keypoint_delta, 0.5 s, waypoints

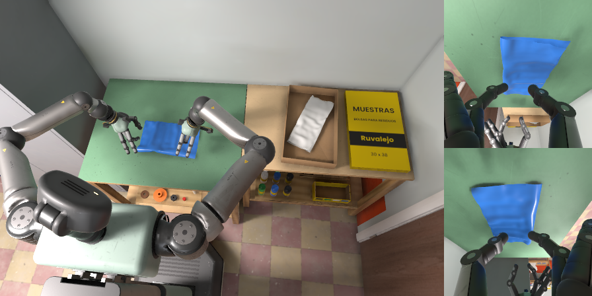R -248 1212 649, -41 91 9, -10 5 -99, 34, tips 0 -26 145, 23 103 129, 0 25 147, -23 103 129. L -472 1213 669, 42 91 1, 10 -5 99, 34, tips 0 27 145, 23 -102 129, 0 -25 146, -23 -102 129. Base. Camera 2150, -6 90 43, 100 6 0

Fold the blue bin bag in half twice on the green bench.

R425528518583494550579520564t500500500i500499501m500500500r500500500 L549528508437494565436521579t500500500i500500500m500500500r500500500 B500500500
